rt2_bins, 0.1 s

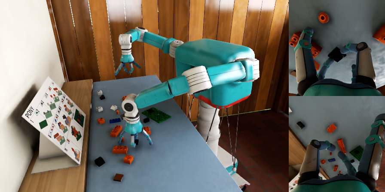R 402 -341 200, 1 -1 -100, -21 98 -1, 12, tips 0 -13 111, 96 0 109, 0 13 111, -96 0 109. L 587 134 21, 0 -1 -100, -56 -83 1, 27, tips 0 20 110, 76 0 121, 0 -20 110, -76 0 121. Base. Camera 886 891 651, -39 -81 -43, -89 45 -5

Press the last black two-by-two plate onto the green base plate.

0 128 128 128 128 128 128 230 128 128 128 128 128 128 128 128 128 128 128 128 116 121 138 130 128 137 230 128 128 128 128 128 128 128 128 128 128 128 128 128 128 128
